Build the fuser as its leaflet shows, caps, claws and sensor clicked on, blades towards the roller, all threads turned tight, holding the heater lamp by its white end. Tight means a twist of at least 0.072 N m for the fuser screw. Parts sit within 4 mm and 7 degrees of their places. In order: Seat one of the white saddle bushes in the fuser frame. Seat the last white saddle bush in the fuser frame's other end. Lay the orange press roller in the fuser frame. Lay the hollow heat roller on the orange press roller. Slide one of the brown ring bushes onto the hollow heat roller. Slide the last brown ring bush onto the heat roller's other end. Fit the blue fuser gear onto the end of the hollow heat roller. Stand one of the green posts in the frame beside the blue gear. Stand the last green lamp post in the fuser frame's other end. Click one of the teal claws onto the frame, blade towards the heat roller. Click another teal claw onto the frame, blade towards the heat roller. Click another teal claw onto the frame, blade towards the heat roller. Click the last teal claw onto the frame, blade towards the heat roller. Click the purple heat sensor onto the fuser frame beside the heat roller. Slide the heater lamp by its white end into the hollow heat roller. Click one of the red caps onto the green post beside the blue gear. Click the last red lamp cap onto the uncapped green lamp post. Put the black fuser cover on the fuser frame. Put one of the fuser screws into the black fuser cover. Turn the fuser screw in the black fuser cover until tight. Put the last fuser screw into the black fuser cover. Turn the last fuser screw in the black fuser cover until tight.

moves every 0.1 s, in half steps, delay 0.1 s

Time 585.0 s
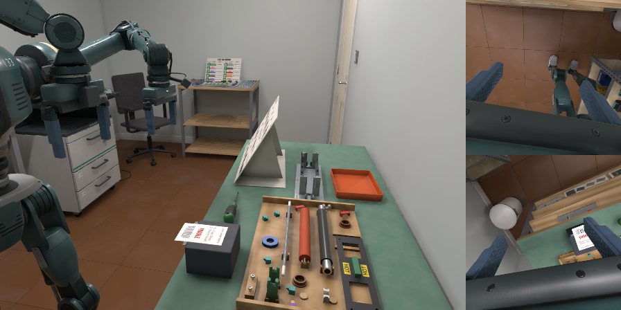C520 R424551405501600500537499593110e363463375 L444567491500600500464500407110e406498555

hold
B502501503
B506504509
B511507519
B517511529
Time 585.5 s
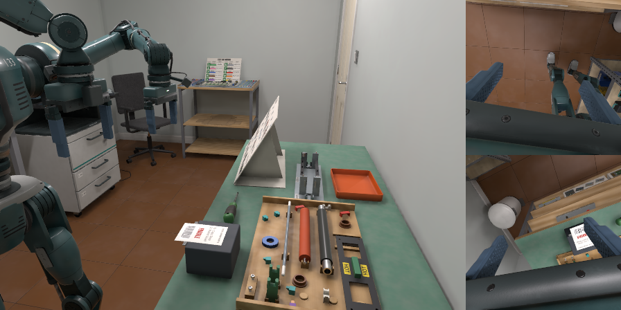C520 R426550407501600501536499593110e365463375 L445567493500600500465500406110e406498556

B522516538
B528520547
B532523555
B536525562
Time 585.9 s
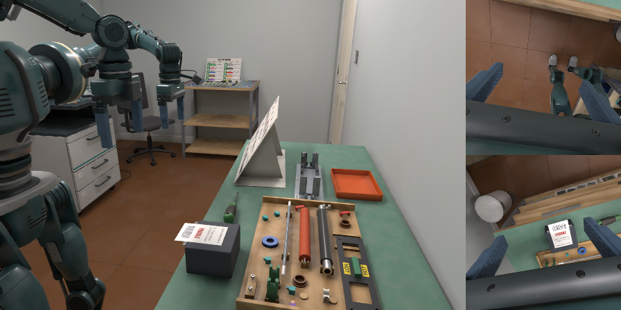C520 R443551422501600501524499597110e383463382 L451567510500600500477500403110e405498566

B539528568
B542531574
B545533578
B547535581
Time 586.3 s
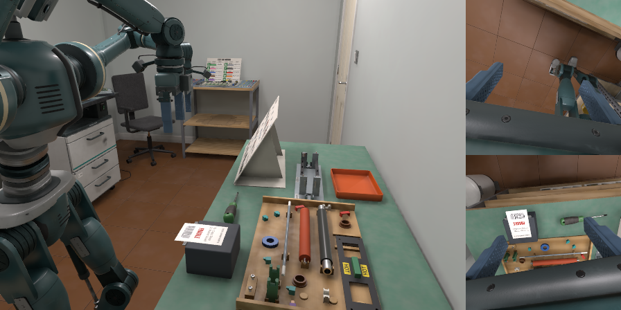C520 R466551451501600501504499600110e414463400 L456567539500600500497500400110e400498584

B548536583
B548536585
B547536585
B547536583
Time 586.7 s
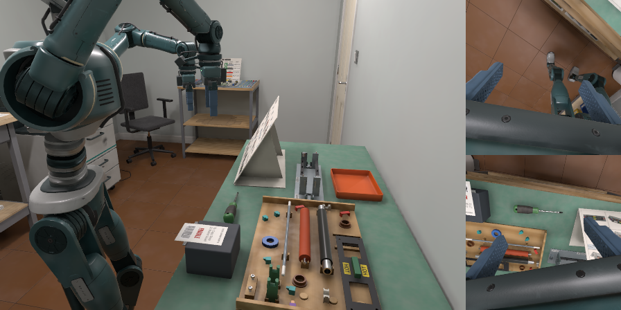C520 R485551492500600501480499598110e447463429 L454567575500600500521500402110e389498605

B545534580
B544532576
B541530571
B538528566
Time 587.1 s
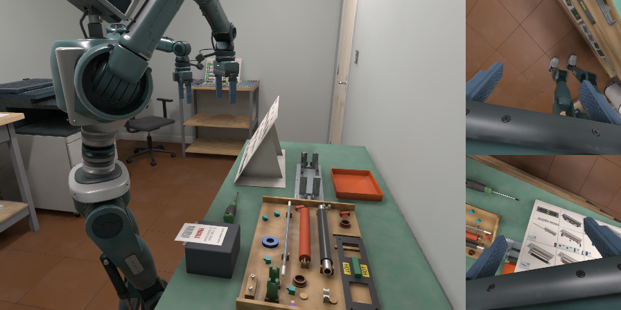C520 R493551534500600501458499591110e471463465 L444567608500600500543500410110e373498622

B534525559
B530521552
B525517543
B520513535
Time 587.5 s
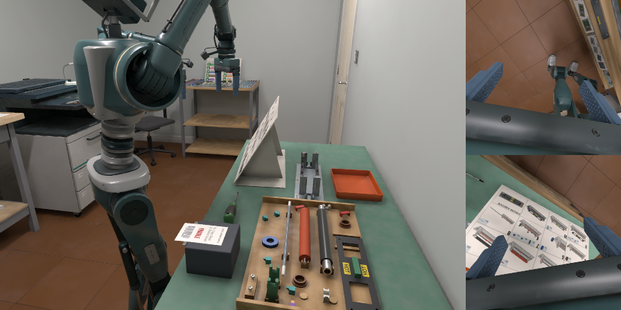C520 R493551565500600501443500582110e483463495 L432567629500600500558500418110e359498632

B515510525
B509506515
hold
hold
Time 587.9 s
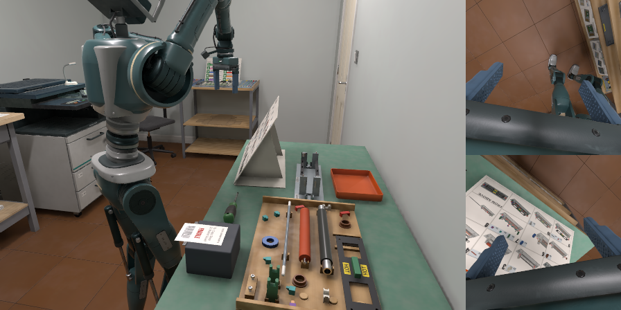C520 R491551577500600501438500579110e487463509 L427567637500600500563500422110e353498636

B500500500
E491501
E469504
E437509
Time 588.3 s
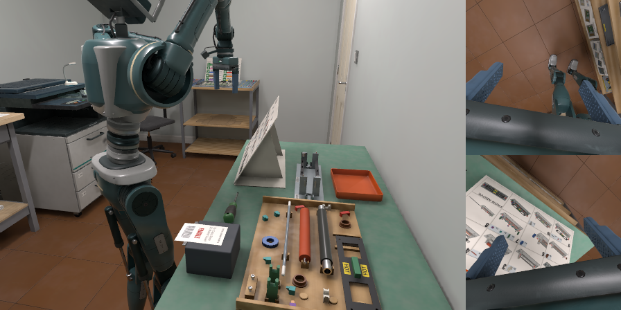C520 R491551577500600501438499579110e487463509 L426567637500600500563500422110e352498636

E403513
E375517
E358519
E355520
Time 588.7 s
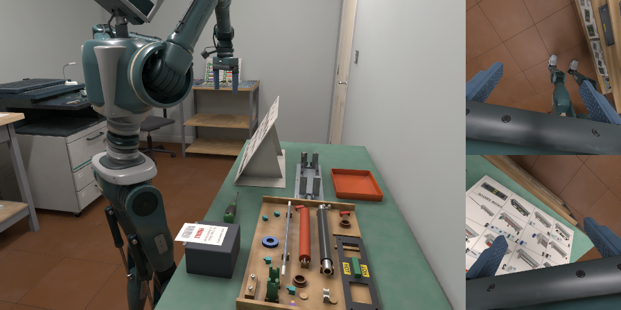C520 R491551577500600501438499579110e487463509 L426567637500600500563500422110e352498636

E365519
E388515
E422511
hold
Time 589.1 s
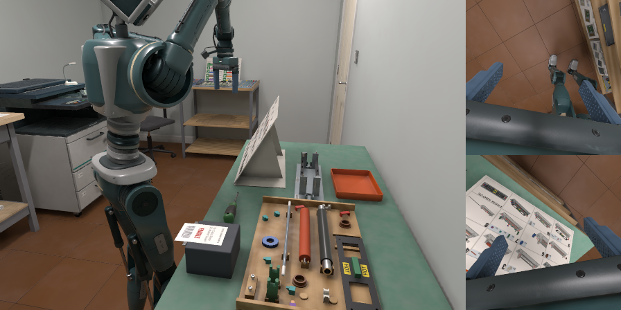C520 R491551577500600501438499579110e487463509 L426567637500600500563500422110e352498636

hold
hold
hold
hold
hold
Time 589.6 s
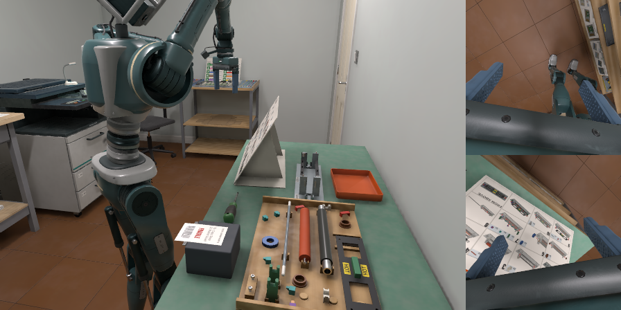C520 R491551577500600501438499579110e487463509 L426567637500600500563500422110e352498636

hold
R508502471500504500500e520500473
R518504439500510500500e543500441
R529504406500516500500e563508408
R534506388500518500500e574522386
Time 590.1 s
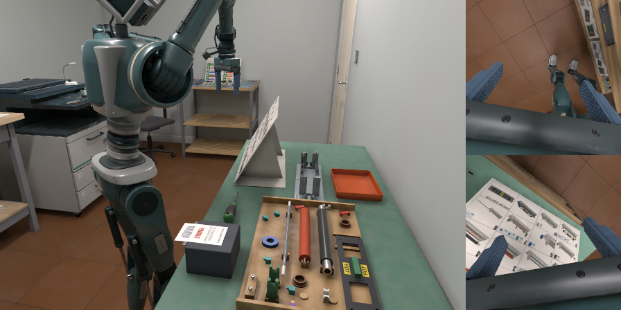C520 R494551569500600501442499581110e491463503 L426567637500600500563500422110e352498636

R537506380500520500500e575538369
R537506380498520500500e570556362
R537508380498520500500e564576358
R537508380498520500500e552594355
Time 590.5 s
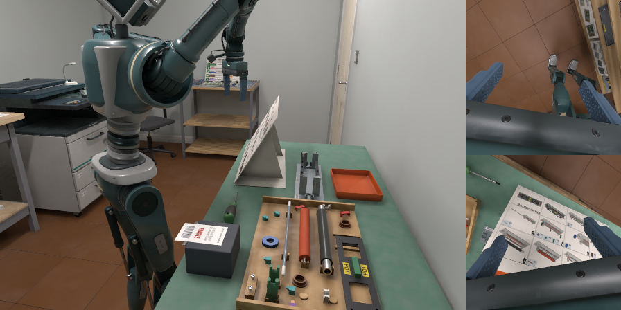C520 R502553544500600501454499589110e506470476 L426567637500600500563500422110e352498636

R539508380498520500500e538612356
R539508380498522500500e520628361
R539512380498522500500e498636370
R539520380498522500500e473630381
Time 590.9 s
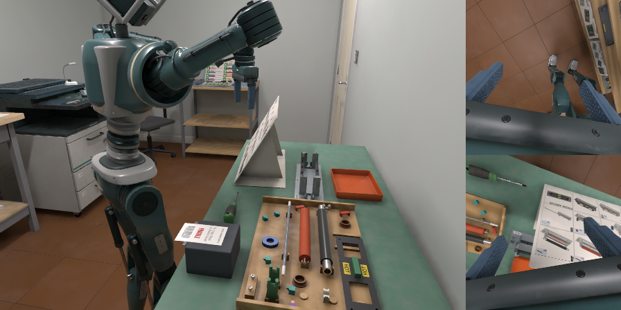C520 R510554518500600501469499595110e514493446 L427567637500600500563500422110e352498636

R537534384498522498500
R534550390498522498500
R528570400498520500500
R525586410498520500500e424594438
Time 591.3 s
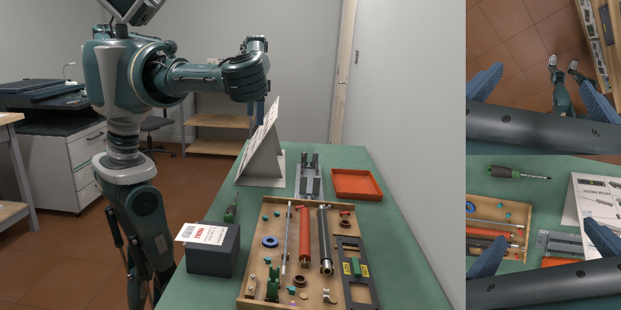C520 R517563495501600501484499599110e506520423 L426567637500600500563500422110e352498636

R519598421498520500500e421562448
R518604427498520500500
R516606431498518500500
R516604433498518500500
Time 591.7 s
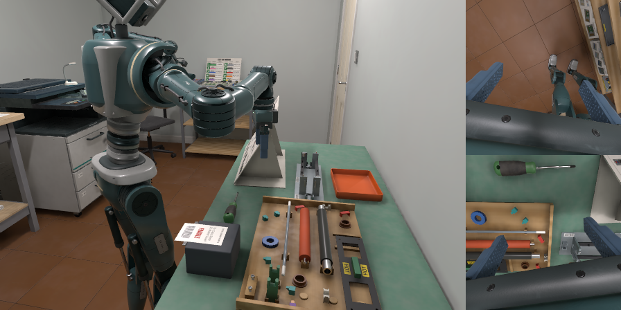C520 R521584478500600501499499600110e489536412 L426567637500600500563500422110e352498636

R514598439500516500500
R513586447500514500500
R510564461500510498500e479492491
R506542474500508498500e492484494
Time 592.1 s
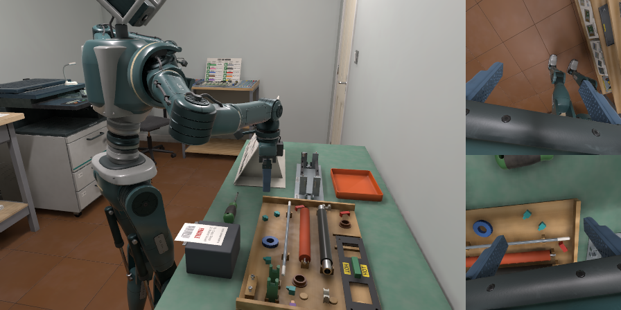C520 R524603466500600500510500599110e479538407 L426567637500600500563500422110e352498636

R503522488
hold
R500500500
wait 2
Re508482502
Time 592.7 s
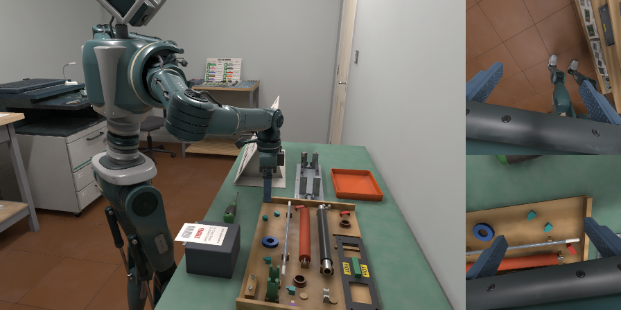C520 R524607463501600500513500599110e477536406 L426567637500600500563500422110e352498636

Re512470501
Re514464501
Re514468503
Re514466503
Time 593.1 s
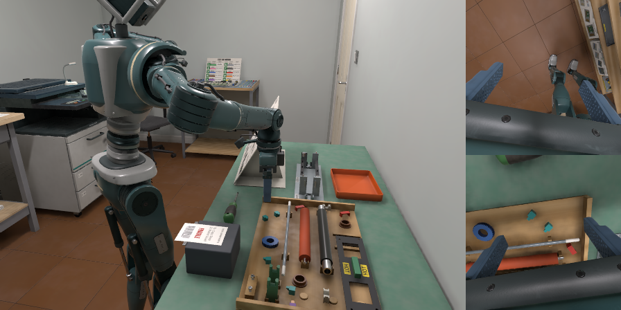C520 R525607463501600500512500599110e479531407 L426567637500600500563500422110e352498636

Re512472503
R498500500500500502500e512470507
Re512474507
Re510474505
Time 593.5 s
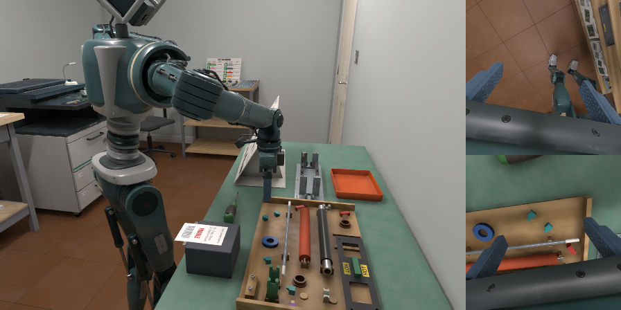C520 R524607463500600500512500599110e482525407 L426567637500600500563500422110e352498636

Re508480506
hold
hold
hold
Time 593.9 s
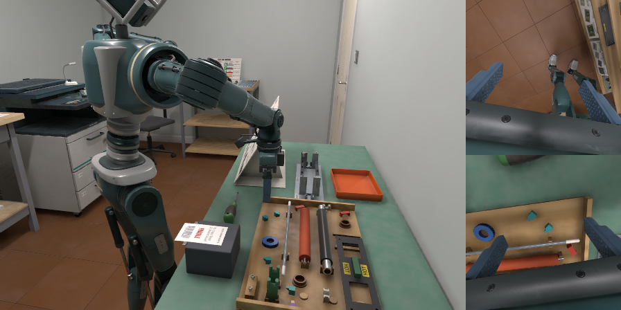C520 R524607463500600500512500599110e484521408 L426567637500600500563500422110e352499636

hold
R507492476500512500460
R513484451500526500460
R516480437500532500460
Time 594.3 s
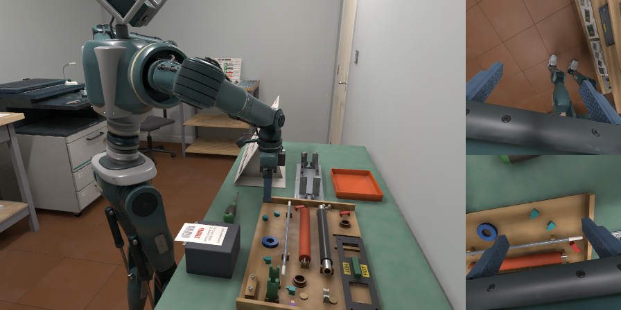C520 R525606460500600500518500598101e483520408 L427567637500600500563500422110e352499636

R516484439500532500460
R515492447498528500460
R513500453498526500460
R513506449500526500460
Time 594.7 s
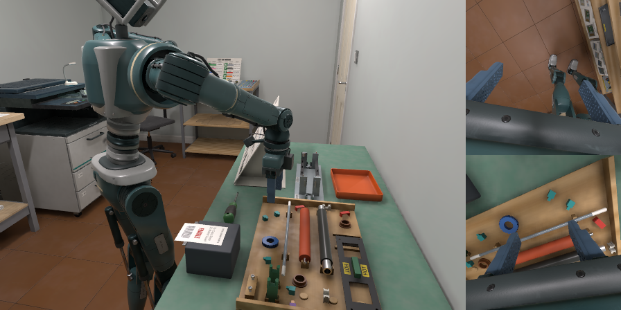C520 R528603448500600500539500592065e475518405 L426567637500600500563500422110e352499636

R515508441500530500465
R516510437500532500500
R516510439500532500500e490504497
R517510441498532500500e492506496
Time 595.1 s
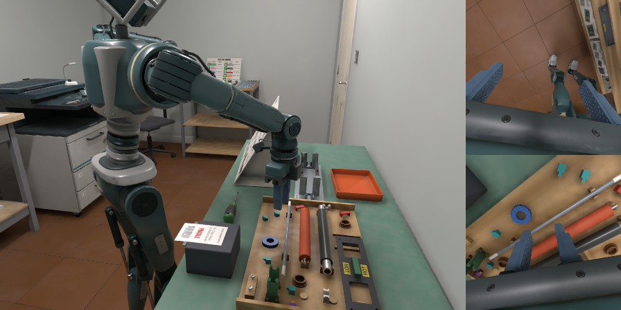C520 R532605436500600500558500581029e472516404 L426567637500600500563500422110e352499636

R516510439498532500500e496508498
R520514427500538500500
R523514415500544500500
R520512423498540500500
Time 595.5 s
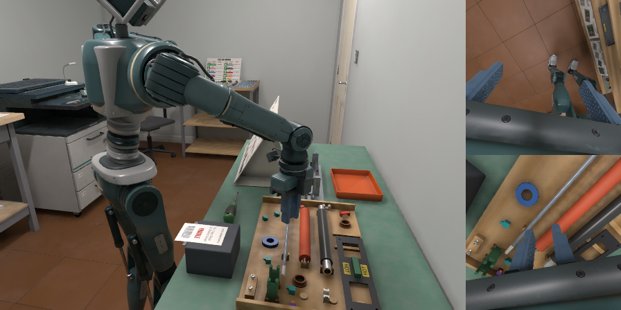C520 R535607422500600500577500563025e471518404 L426567637500600500563500422110e352498636

R516510439498532500500
R517510441500530500500
R516510437500532500500
R517510441500530500500e508516502
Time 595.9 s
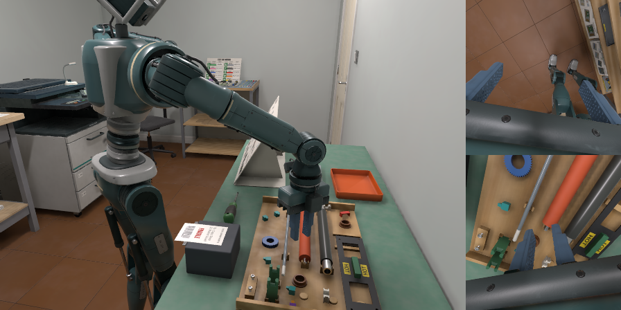C520 R539610407500600500591500542025e473518404 L426567637500600500563500422110e352498636

R515508447498528500500e512512503
R513512453498524500500e518510505
R511518453500524500500e522510507
R515530443500530500500e533518510
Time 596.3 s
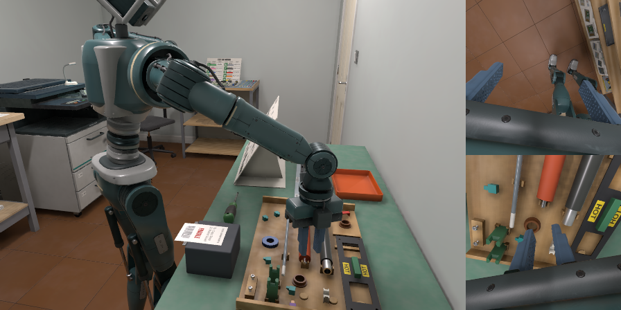C520 R542612397499600499597501524025e476521405 L426567637500600500563500422110e352498636

R516540433500536500500e545526515
R516540437500534500500e549528521 Le500504502
R513532449498526500500e547524521
R510520469498514500500e531514518
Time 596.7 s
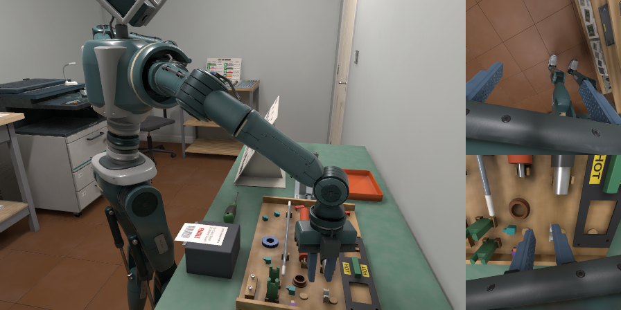C520 R545619384499600500600501500025e484526408 L427567637500600500563500422110e352499636

R503514488
R500508498
hold
hold
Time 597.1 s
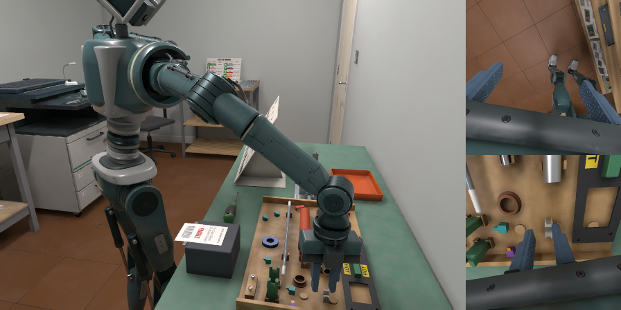C520 R545622381499600500600501496025e489528411 L426567637500600500563500422110e352499636

hold
R504502498500514498500
R508504496500526498500
R508506496500530498500
R508510500500526498500e521498511
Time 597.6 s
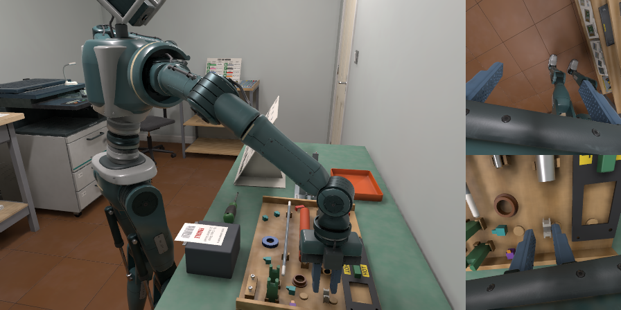C520 R546622381500600500599500487025e490528411 L426567637500600500563500422110e352499636

R504518500500516500500e529498518
R502524500
R502516498
hold
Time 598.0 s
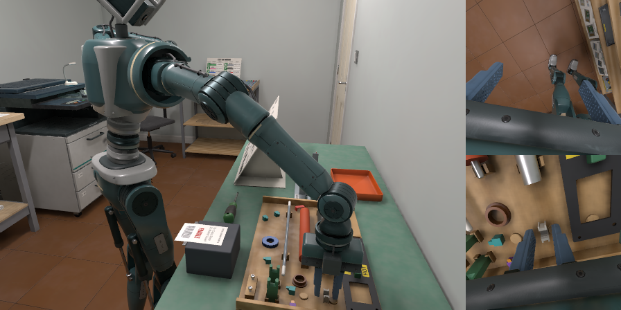C520 R547626381500600500597500475025e495528415 L426567637500600500563500422110e352499636

hold
R500500502500500500475
hold
hold
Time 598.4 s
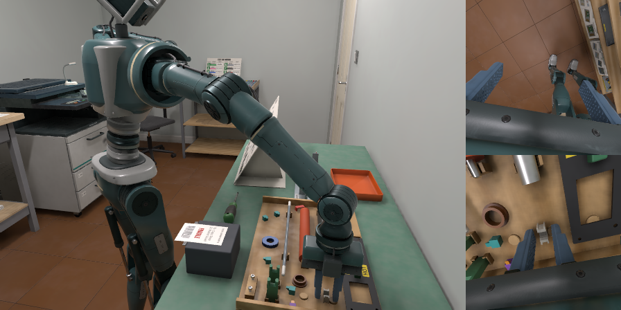C520 R548626381500600500597500475020e496529415 L426567637500600500563500422110e352499636

hold
hold
hold
R500482504500502500500
R501464510500504500500
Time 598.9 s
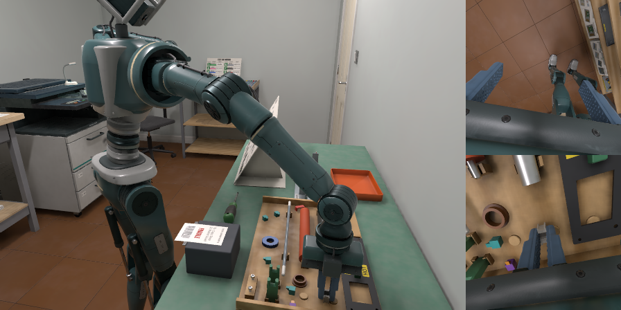C520 R548626381500600500597500475011e496529415 L426567637500600500563500422110e352499636

R504458526500512498500
R507464548500518500500
R510470564500522500500
R512472567500526500500
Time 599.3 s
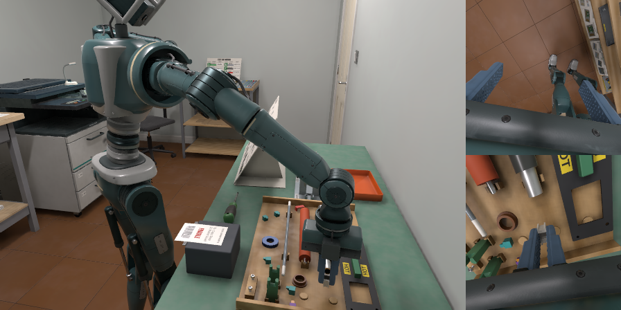C520 R548619386501600499595499468011e488525410 L426567637500600500563500422110e352499636

R510478566500526500500
R510486566500526500500
R510492564500524500500
R510494566502524500500
